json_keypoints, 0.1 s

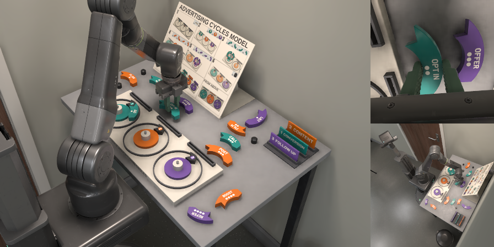R 492 175 38, 0 0 -100, 100 -4 0, 30. Base. Camera -210 -767 1040, 46 57 -68, 77 -63 0
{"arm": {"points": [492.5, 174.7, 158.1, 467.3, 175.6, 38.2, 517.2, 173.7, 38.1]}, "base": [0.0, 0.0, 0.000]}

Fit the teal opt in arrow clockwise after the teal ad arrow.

{"arm": {"points": [481.2, 177.7, 188.4, 470.8, 179.2, 68.4, 490.8, 176.0, 68.4]}, "base": [0.0, -0.1, 0.000]}
